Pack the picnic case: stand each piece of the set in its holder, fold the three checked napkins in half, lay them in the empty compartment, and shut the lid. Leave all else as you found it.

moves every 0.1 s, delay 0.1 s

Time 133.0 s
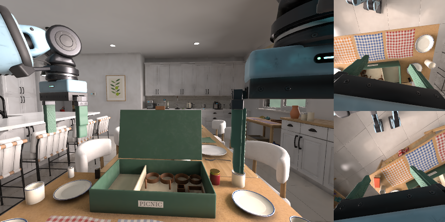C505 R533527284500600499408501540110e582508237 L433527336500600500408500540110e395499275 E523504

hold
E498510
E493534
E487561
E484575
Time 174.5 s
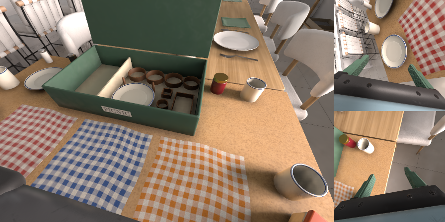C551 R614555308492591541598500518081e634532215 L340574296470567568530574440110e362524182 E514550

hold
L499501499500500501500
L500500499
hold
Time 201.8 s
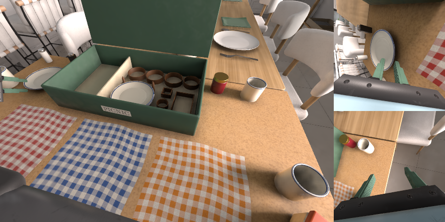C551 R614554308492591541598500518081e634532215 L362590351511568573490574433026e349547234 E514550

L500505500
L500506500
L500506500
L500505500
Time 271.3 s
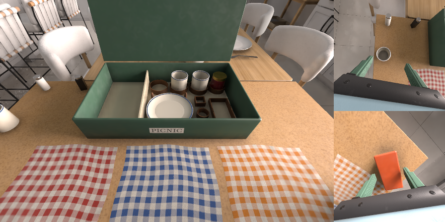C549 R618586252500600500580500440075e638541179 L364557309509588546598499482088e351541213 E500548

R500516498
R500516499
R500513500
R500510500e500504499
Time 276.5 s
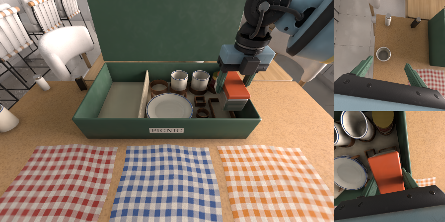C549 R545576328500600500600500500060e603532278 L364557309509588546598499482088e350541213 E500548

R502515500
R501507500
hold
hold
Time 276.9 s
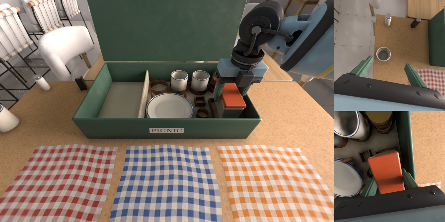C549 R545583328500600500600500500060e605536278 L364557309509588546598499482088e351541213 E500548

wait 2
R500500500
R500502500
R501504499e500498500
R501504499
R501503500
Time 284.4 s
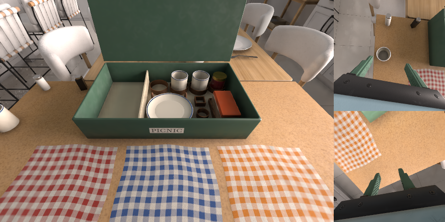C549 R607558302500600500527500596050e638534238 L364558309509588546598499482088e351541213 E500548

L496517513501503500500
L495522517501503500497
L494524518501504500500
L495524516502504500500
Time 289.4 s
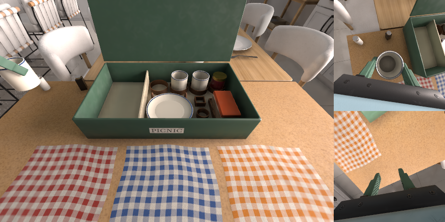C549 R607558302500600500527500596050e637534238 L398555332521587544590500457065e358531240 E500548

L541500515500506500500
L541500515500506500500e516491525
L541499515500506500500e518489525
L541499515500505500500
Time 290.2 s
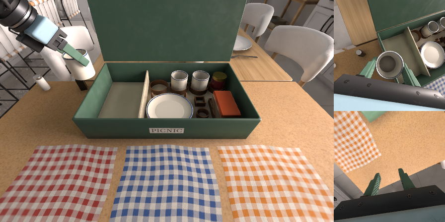C549 R607558302500600500527500596050e638534238 L435555345528588539581500442065e374525263 E500548

L542500515500506500500e528495523
L542500514500506499500e529493521
L541499514501506499500
L541499515501506500500
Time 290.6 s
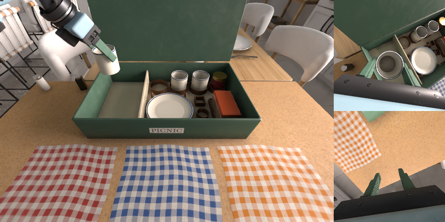C549 R607558302500600500527500596050e637534238 L454555351532588536575499434065e386523274 E500548

L542500515500505500500
L541499515500505500500
L541499514501506500500
L540501514501506500500
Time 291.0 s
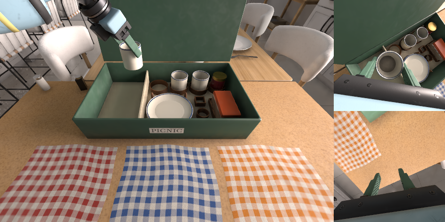C549 R607558302500600500527500596050e637534238 L472555358535588533569500428065e402522283 E500548

L535506513500505500500
L529513510500504500500
L518524506
L508534503
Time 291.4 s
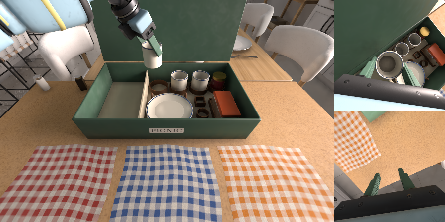C549 R607558302500600500527500596050e637534238 L488558363537588530563499423065e418524288 E500548

L502537501
L500534501
L499526500
L500518499
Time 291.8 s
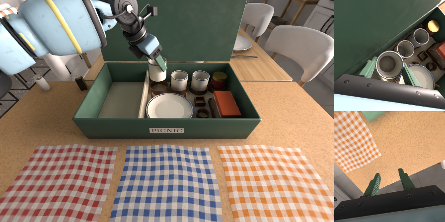C549 R607558302500600500527500596050e638534238 L490573364538588530563500422065e418532289 E500548

L500508500
hold
hold
hold
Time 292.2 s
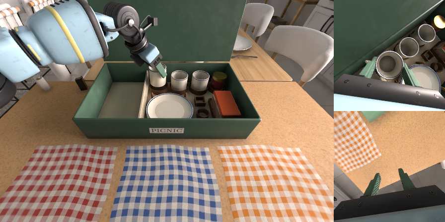C549 R607558302500600500527500596050e638534238 L490578364538588530563500422065e417535290 E500548

L500500499
L500502499
L500504500
L500505500
L501504500
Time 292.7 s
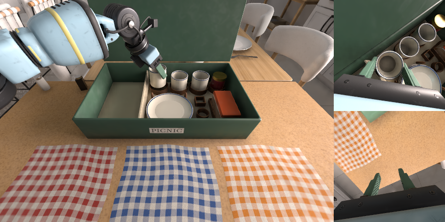C549 R607558302500600500527500596050e638534238 L490579364538588530563500422065e417535290 E500548

L501504500
L500504500
L500504499
L500504500
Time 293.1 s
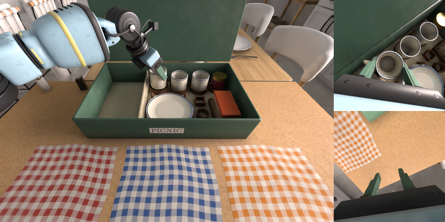C549 R607558302500600500527500596050e638534238 L491581364538588530563500422065e417536290 E500548

L499504500
L499503500
L500503500
L500503500
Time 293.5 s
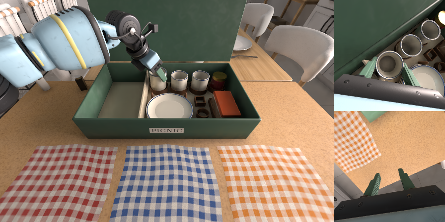C549 R607558302500600500527500596050e638534238 L490583364538588530563500422065e417537290 E500548

L500503500
L500503500
L500503500e500498500
L500503500
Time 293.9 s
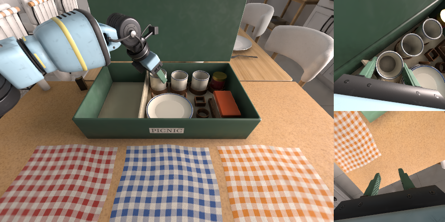C549 R607558302500600500527500596050e638534238 L490584364538588530563500422065e417537290 E500548

L500502500
L500504499
L500504500
L500503500
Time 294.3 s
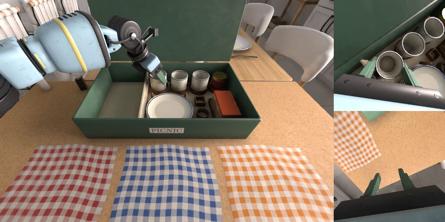C549 R607558302500600500527500596050e638534238 L491586363538588530563500422065e417537290 E500548

L500503500
L500503500
L500503500
L500504500
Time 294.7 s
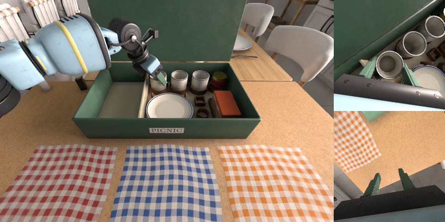C549 R607558302500600500527500596050e638534238 L491587364538587530563500422065e417538290 E500548

L500500500
hold
hold
hold
hold
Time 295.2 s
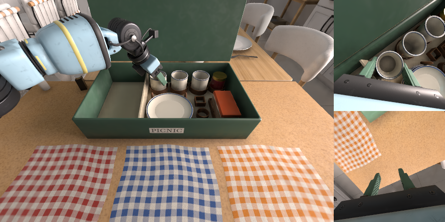C549 R607558302500600500527500596050e638534238 L490587363538587530563500422065e417538290 E500548

hold
L500500500500500500510
L500500500500500500507
hold
hold
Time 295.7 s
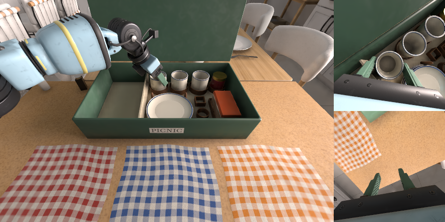C549 R607558302500600500527500596050e638534238 L491587363538587530563500422072e417538290 E500548

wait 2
L500489500
L500477500
L500466497
L500461495
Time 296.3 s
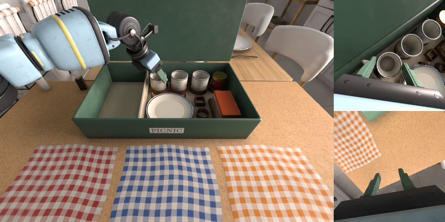C549 R607558302500600500527500596050e638534238 L490582363538587531563500422072e417535290 E500548

L497460494
L492466494500498500500
L481478496500491500500
L470491499499486500497
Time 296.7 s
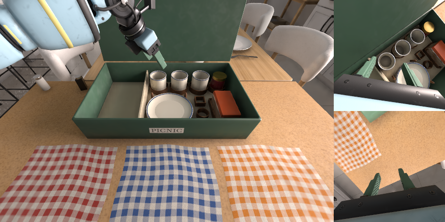C549 R607558302500600500527500596050e637534238 L489565361537587531564500423072e415527288 E500548

L463497501499484500500
L461499502500483500497
L462499501500483501500
L462499501499483501500e480492489
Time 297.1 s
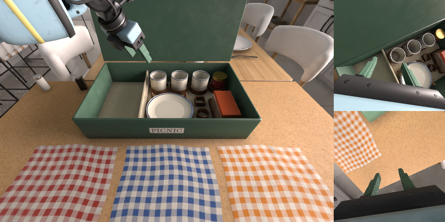C549 R607558302500600500527500596050e638534238 L474562361529587539580500440067e405525284 E500548

L462499501499483500500
L462499501500483500496
L461500501499484501500
L461498501499483500500
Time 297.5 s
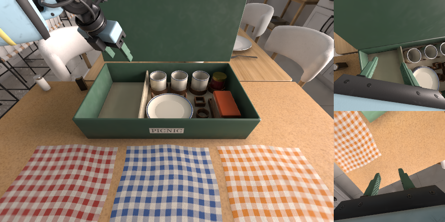C549 R607559302500600500527500596050e638534238 L457562362518588545593500463063e396523280 E500548

L462499500500483500500
L462500500500484501496
L461503502499483501500
L461506504499483500496e492498494
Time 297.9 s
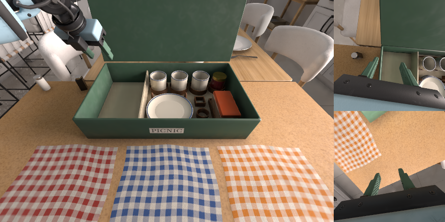C549 R607559302500600500527500596050e638534238 L440562362506588547599500488059e389522275 E500548

L461510506500484500500
L460513507500483500497
L460517508500483500500
L460519508500484501500
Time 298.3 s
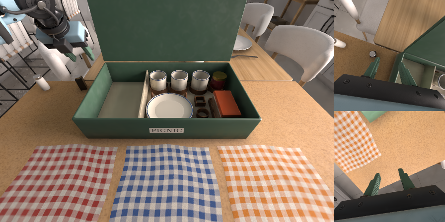C549 R607558302500600500527500596050e638534238 L422565365494588547599500514052e385522273 E500548

L467520507500487501500
L477520505500490500500
L489519503
L497516501500498500497
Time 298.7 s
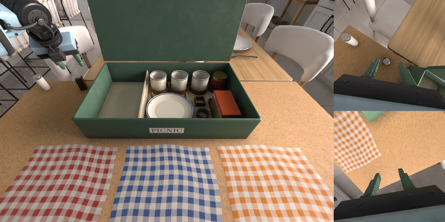C549 R607558302500600500527500596050e638534238 L408574368484588544594500534052e384527273 E500548

L500509500500499501497
L500502500
hold
hold
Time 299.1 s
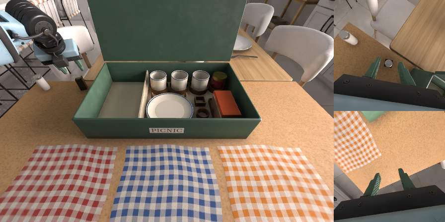C549 R607558302500600500527500596050e637534238 L407578368483588544593500536049e384529273 E500548

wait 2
L500507500500501500500
L500514501
L500518502500501500500
L500518502
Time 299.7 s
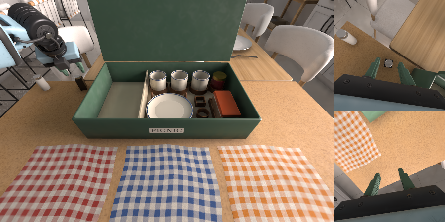C549 R607558302500600500527500596050e637534238 L407582368483588544594500535049e383530273 E500548

L500517501e500504500
L500514500
L501510500
L500508499
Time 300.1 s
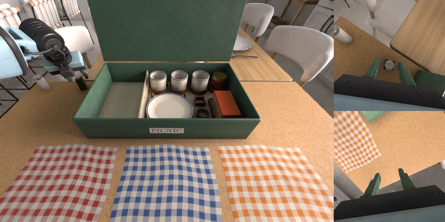C549 R607558302500600500527500596050e638534238 L407589369484588544594500534049e384533274 E500548

L500504500
hold
hold
L500500500500500500460
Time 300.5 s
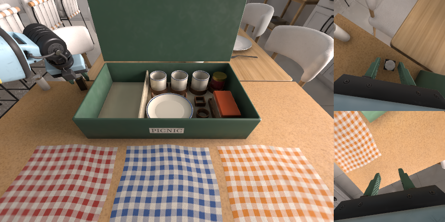C549 R607558302500600500527500596050e638534238 L407591369484588544594500534049e384534274 E500548

L500500500500500500460
L500500500500500500460
L500500500500500500469
hold
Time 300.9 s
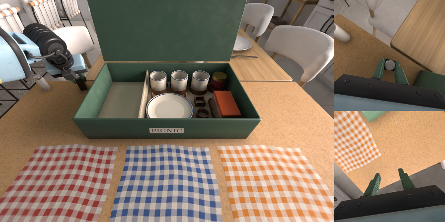C549 R607558302500600500527500596050e638534238 L407591369484588544594500534025e384534274 E500548

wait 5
L500490500
L500478500
L500466500
L500460500
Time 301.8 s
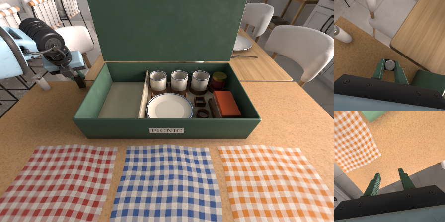C549 R607558302500600500527500596050e638534238 L407587369484588544594500534025e384532274 E500548

L501458500
L503460499
L508465499500502500500e505483498
L514472498500505500500
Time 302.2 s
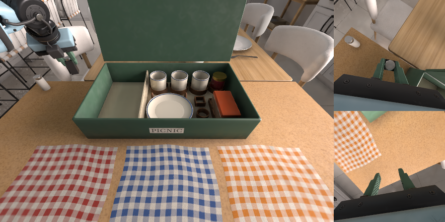C549 R607558302500600500527500596050e638534238 L407569368484588544594500534025e385525273 E500548

L522483496500510500500
L529491495500514500500
L533496495500516500500
L536499495500516499500
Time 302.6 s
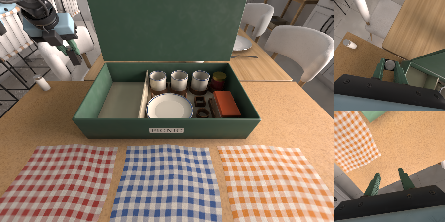C549 R607558302500600500527500596050e638534238 L417560367490588546598501521025e386521273 E500548

L538500494500517499500
L537500493500517500500
L536500493500516500500e507497504
L537500493500516500500
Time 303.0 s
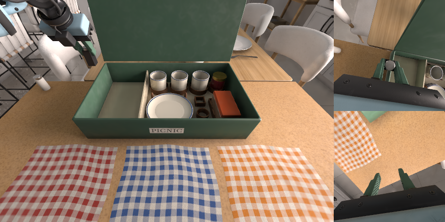C549 R607558302500600500527500596050e638534238 L433560364502588547600500495025e388521275 E500548

L537500493500516500500
L536501493500516500500
L537500493500517499500
L537499493500516499500
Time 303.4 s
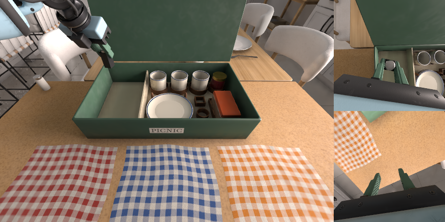C549 R607558302500600500527500596050e638534238 L449560361513588545596501471025e392521277 E500548

L537499493500516500500
L536500493500516500500
L537500493500516499500
L536500493500516500500e518499508
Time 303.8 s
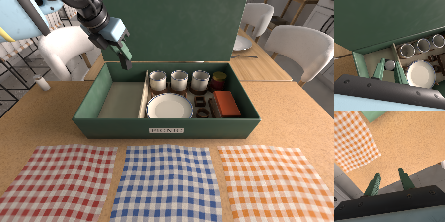C549 R607558302500600500527500596050e637534238 L466560357524588540585500448025e398522281 E500548

L536500492500516500500
L536499492500517500500
L536500492500517500500
L536500492500516499500
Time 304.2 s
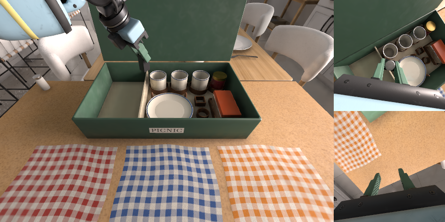C549 R607558302500600500527500596050e637534238 L482559354534588533569500428025e406522284 E500548

L536500492500516499500
L536500492500516500500
L536500492500516500500
L535499492501516500500
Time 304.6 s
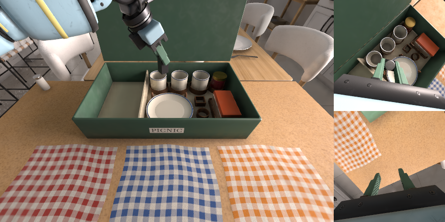C549 R607558302500600500527500596050e638534238 L498560350541588523549500413025e417524288 E500548

L535500492501516500500
L536500492500516499500
L536500492500516499500
L535500492500516500500
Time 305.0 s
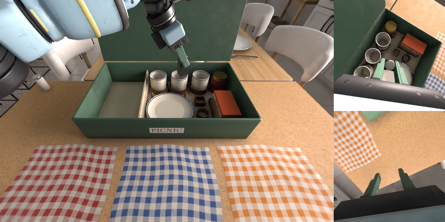C549 R607558302500600500527500596050e637534238 L514560346546588512526500403025e431526290 E500548

L532503492500516500500
L528509493501515500500
L519521496501509500500
L510530498
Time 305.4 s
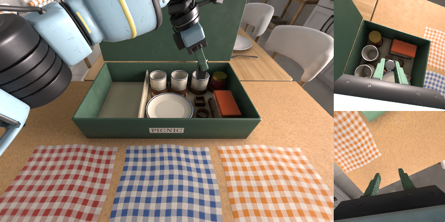C549 R607558302500600500527500596050e637534238 L528561343547588501502500400025e448528289 E500548

L503534500
L500533500
L500526500
L500518500
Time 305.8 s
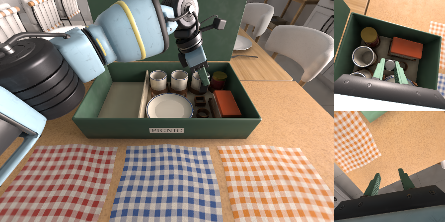C549 R607558302500600500527500596050e638534238 L531577342547588500499500400025e448537290 E500548

L499509500
hold
hold
hold
